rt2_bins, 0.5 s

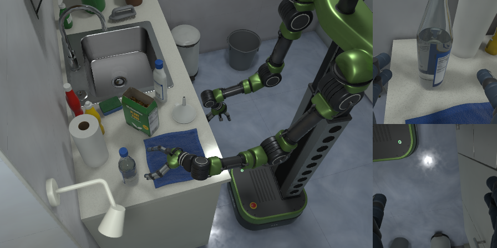R 363 -221 804, 0 0 -100, 100 0 0, 126, tips 0 -75 146, 12 74 147, -12 74 147. L 795 190 1169, 92 -16 -35, -17 -99 0, 113, tips 0 66 146, 12 -65 147, -12 -65 147. Camera 793 910 2462, -12 -56 -82, -98 19 1

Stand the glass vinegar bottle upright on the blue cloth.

0 128 128 128 128 128 128 0 128 128 128 128 128 128 128 128 128 167 123 116 128 126 130 99 128 107 129 128 145 129 128 145 129
